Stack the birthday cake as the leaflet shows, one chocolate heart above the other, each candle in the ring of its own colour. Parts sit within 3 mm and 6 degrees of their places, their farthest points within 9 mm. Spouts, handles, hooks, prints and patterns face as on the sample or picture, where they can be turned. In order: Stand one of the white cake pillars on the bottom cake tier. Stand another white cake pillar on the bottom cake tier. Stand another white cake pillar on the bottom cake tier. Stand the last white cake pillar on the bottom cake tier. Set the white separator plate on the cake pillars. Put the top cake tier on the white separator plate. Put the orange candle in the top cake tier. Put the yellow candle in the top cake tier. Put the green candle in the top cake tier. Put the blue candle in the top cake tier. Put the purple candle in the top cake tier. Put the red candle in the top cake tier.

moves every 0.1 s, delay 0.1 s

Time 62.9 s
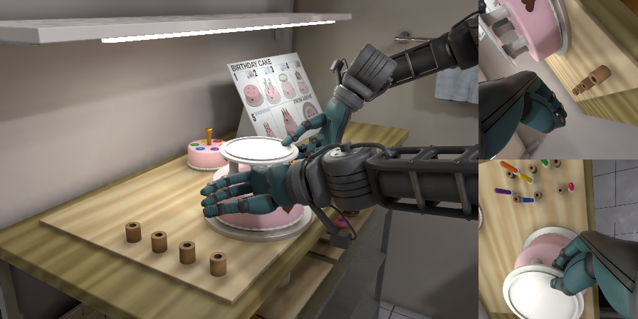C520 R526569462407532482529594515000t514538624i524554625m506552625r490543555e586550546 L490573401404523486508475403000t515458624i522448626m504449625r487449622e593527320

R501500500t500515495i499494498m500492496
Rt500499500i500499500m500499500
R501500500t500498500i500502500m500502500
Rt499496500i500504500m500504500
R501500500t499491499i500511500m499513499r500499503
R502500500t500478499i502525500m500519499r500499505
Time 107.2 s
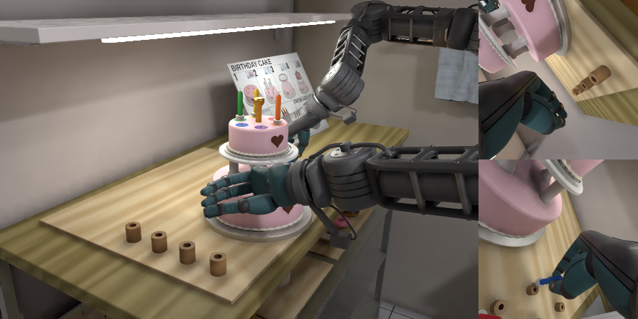C520 R531589498496594534401501486000t515534624i516554626m506543571r490540563e591511565 L490573400404523486508475403000t514458623i522449625m504449625r487449622e593527319

R499492499i502488495m500500497
R497481496m500500497r500500497
R495472491500501500500
R491461486500503500500m500500497r500501497 Li499503499
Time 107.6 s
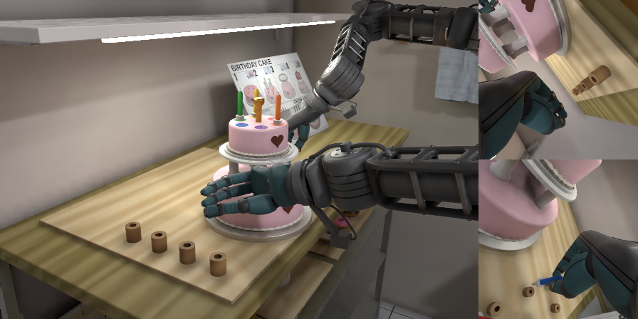C520 R529580496496594534401501487000t514534624i516554626m506544568r490540559e591508565 L490573401404523486508475403000t514458623i522449625m504449625r487449622e593527319

R488455481500504500500
R485449478501505500500
R485448476501505500500m500500497r500501498
R485447475500506500500
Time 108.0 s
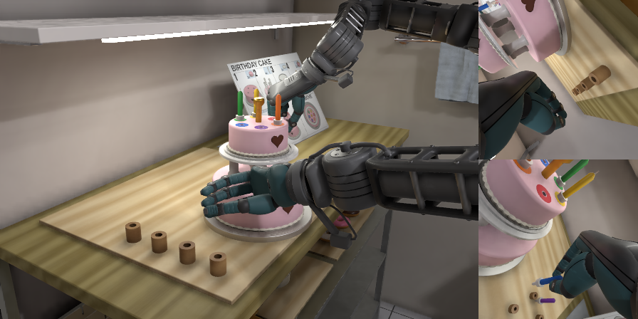C520 R524562488498594534400501493000t514534624i516554626m506544565r490542557e585500557 L490573401404523486508475403000t514458623i521449625m504449625r487449622e593527319

R485448476500506500500
R484448476500505500500t502511496m500501499r500501499
R484448476500505500500
R484448475500505500500
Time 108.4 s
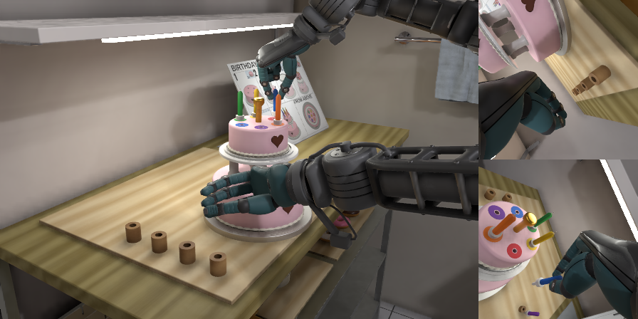C520 R518540478501594534400501501000t515534624i516553626m506544563r490543556e580491545 L490573401404523486508475403000t514458623i521449625m504449625r487449622e593527319

R484450474500506501500
R482457471500506501500
R480469468501507501500
R477489464501508500500
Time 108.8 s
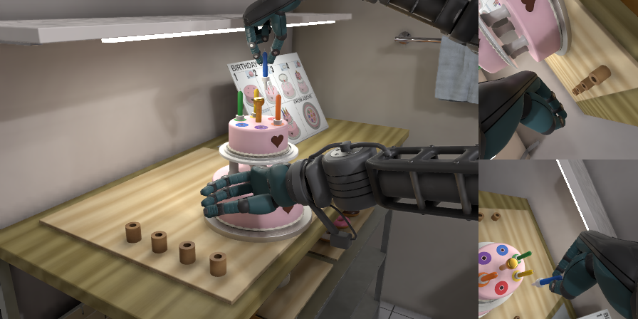C520 R509522464505594534401501512000t515534624i516553625m506545563r490543556e576483528 L490573401404523486508475403000t514458623i521449625m504449625r487449622e593527319

R477507463500508501500
R480523468500507501500
R484530476500505501500
R489528485500503501500
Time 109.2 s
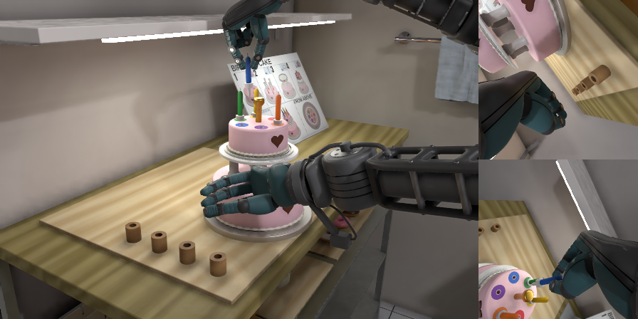C520 R502530453508594534402501520000t515534624i516553625m506545563r490543556e571487509 L490573400404523486508475403000t514458623i521449625m504449625r487449622e593527319

R493521492
R497511497
hold
hold
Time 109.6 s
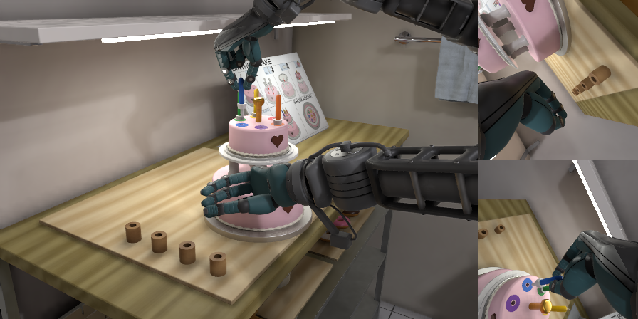C520 R500535451508594534402500521000t515534624i516553625m506545563r490543556e570490507 L490573401404523486508475403000t514458623i521449625m504449625r487449622e593527319

hold
R501503500500501502500
R502506500500501503500
R502509500
R501509500500500501500
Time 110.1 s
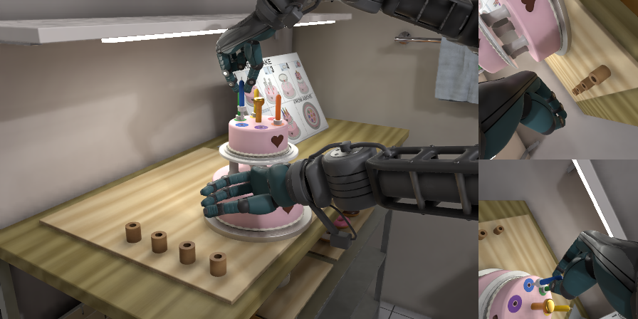C520 R501538450505594534403498522000t515534624i516553625m506545563r490543556e570490508 L490573401404523486508475403000t514458623i521449625m504449625r487449622e593527319

R500508500 Li500502499
R500506500t503512497i502489496
hold
hold
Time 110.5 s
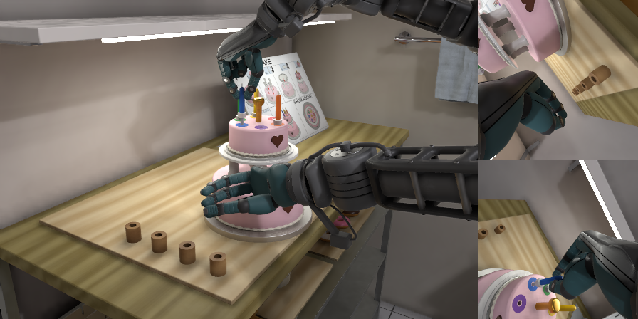C520 R501540450505594534403497522000t515534624i516554626m506545563r490543556e570491508 L490573400404523486508475403000t514458623i522449625m504449625r487449622e593527319

hold
R500504500
R500508500
R500510500
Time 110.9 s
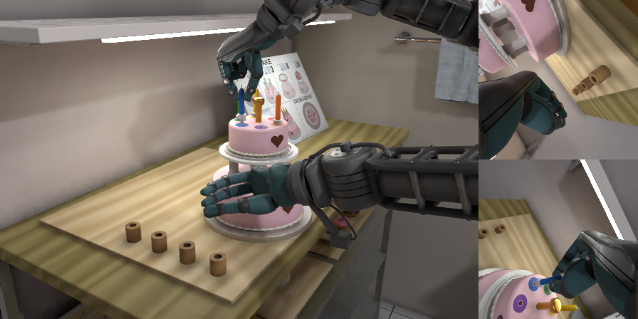C520 R501541450505594534403497522000t515534624i517554626m506545563r490543556e570492508 L490573401404523486508475403000t514458623i522449625m504449625r487449622e593527319

R501509500
R501506500
R500503500
hold
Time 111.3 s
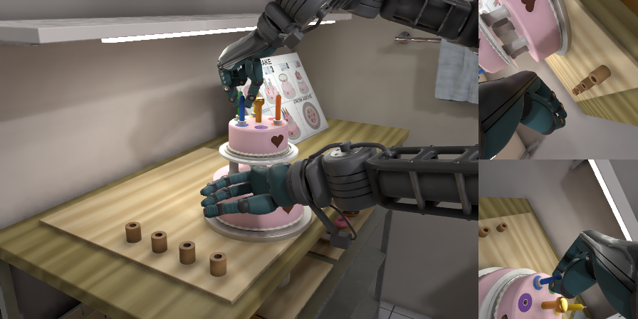C520 R501544450505594534403497522000t515534624i517554626m506545563r490543556e569493508 L490573401404523486508475403000t514458623i522449625m504449625r487449622e593527319

hold
Rt502509497i501491497
R500500500t500503499i500497499
Rt500499500i500501500 Lt501496500
R500498500t500497500i500503500
R500495499500501500500t501495500i500505500 Li499503499
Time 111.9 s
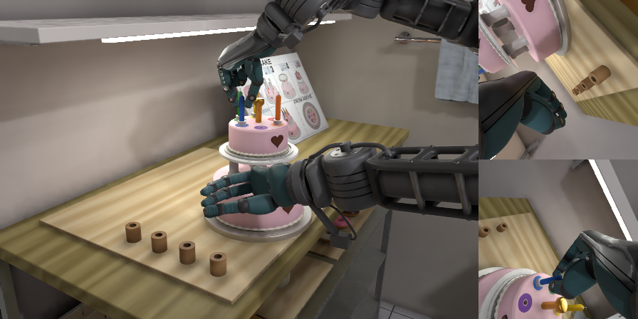C520 R501543450505594534403497522003t515532624i516556626m507545563r490543556e569493508 L490573401404523486508475403000t514458624i522448625m504449625r487449622e593527319

R500490499t500484500i499519499m500500502r500498504
R501484500500500500500t500488500i499517499m500499507r500499505
R502480504500498500500t500493500i499512499m500499505r500500507
R506481515500497500500m500500506r500499506
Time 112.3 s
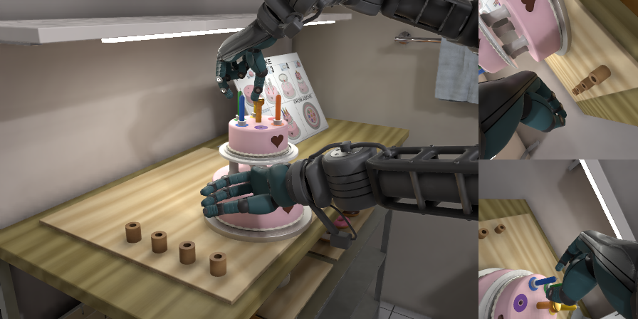C520 R502537451505594534402497521023t515520624i515573625m507544568r490542561e570490508 L490573400404523486508475403000t514458624i521448626m504449625r487449622e593527319

R510485527500495499500t500502500m500500506r500499505
R515495539500494499500t500501500r500498503
R517506546500493499500
R517520547500493498500
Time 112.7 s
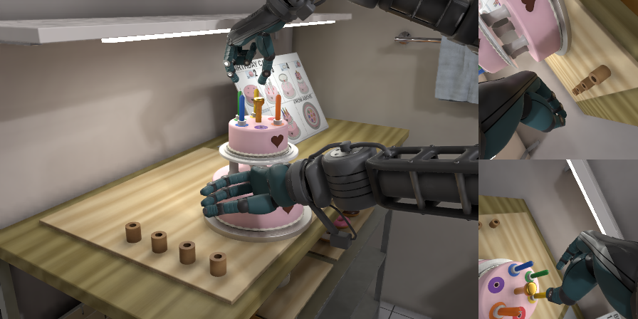C520 R508536468502594534401498513022t515521624i515573625m507544574r490540566e574488527 L490573401404523486508475403000t514458624i521448626m504449625r487449622e593527319

R516531544500493498500
R516540541500494498500 Li500503499
R515543539500494499500
R514545538500494499500
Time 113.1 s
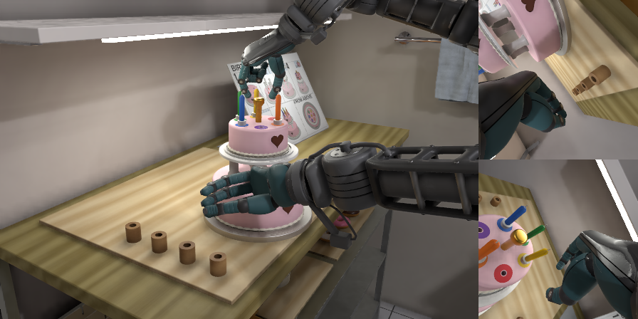C520 R513550483501594534400499504022t515521624i515573625m507544574r490540566e580494547 L490573401404523486508475403000t514458624i521448626m504449625r487449622e593527319

R514544538500494499500
R514544538500494499500
R514543538500494499500
R513541535500495499500
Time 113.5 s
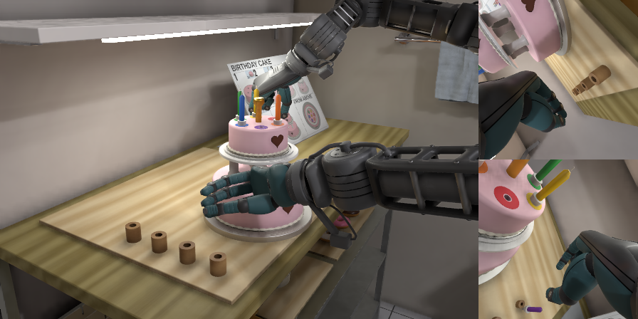C520 R519568499498594534400500495022t515521624i515573625m507544574r490540566e589502562 L490573401404523486508475403000t514458624i521448626m504449625r487449622e593527319

R511536531500495499500
R508527522
R506518515500498500500
R503509507
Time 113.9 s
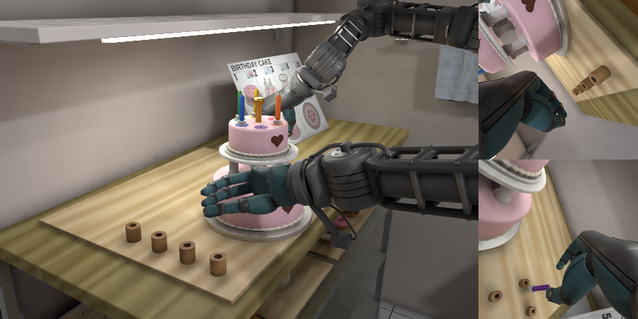C520 R523580509497594534400501490022t515521624i515573625m507544574r490540566e596508569 L490573401404523486508475403000t514458624i521448626m504449625r487449622e593527319

hold
hold
hold
R498506502500499500500t500505500i500497500e499499499
R497513504500498500500
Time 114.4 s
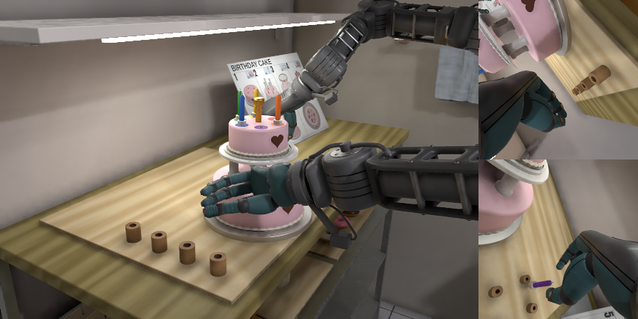C520 R522582510497594534401501489019t515523624i515572625m507544574r490540566e596508570 L490573400404523486508475403000t514458624i521448626m504449625r487449622e593527319

R498517506
R499518505t500504500i500497500
R500515504t500503500i500497500
R500511503t500504500
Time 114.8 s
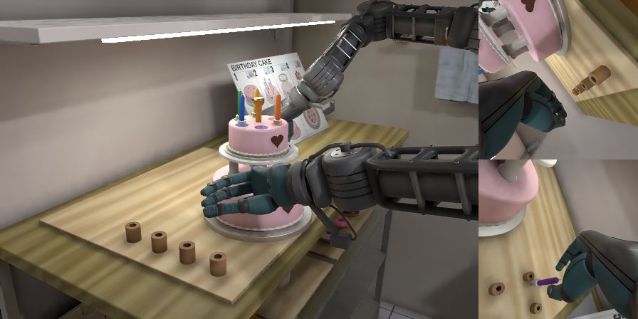C520 R522588511497594534401501488013t515528624i515569625m507544574r490540566e596511570 L490573401404523486508475403000t514458624i521448626m504449625r487449622e593527320

R499505502t500504500i500497500
Ri500497500
Rt500503500
Rt500503500i500497500
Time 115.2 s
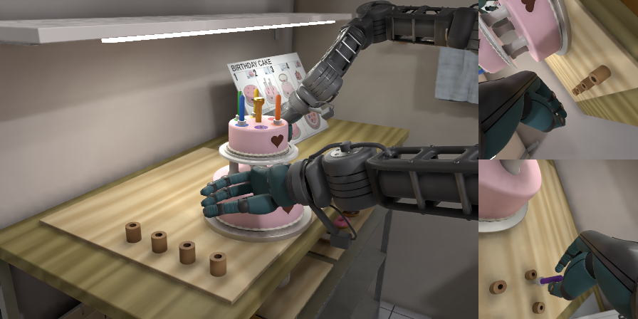C520 R522590512497594534401501488008t516531624i515566625m507544574r490540566e596511570 L490573401404523486508475403000t514458624i521448626m504449625r487449622e593527320

Rt500504500i500497500
Ri500497500
Rt499504500i500497500
Rt499504500i500497500
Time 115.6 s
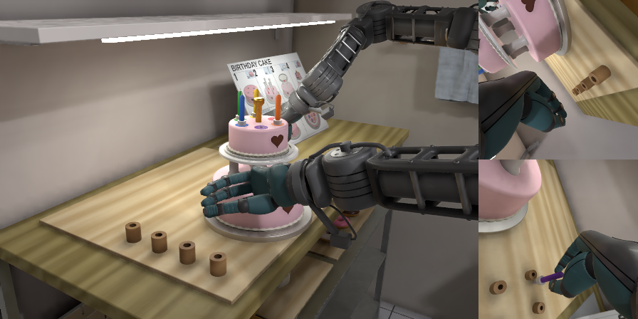C520 R522590512497594534401501488002t515536624i516562625m507544574r490540566e596511570 L490573401404523486508475403000t514458624i521448626m504449625r487449622e593527319

Ri500497500
Rt500504500i500496500
Rt500504500
R500498500t500504500i500496500
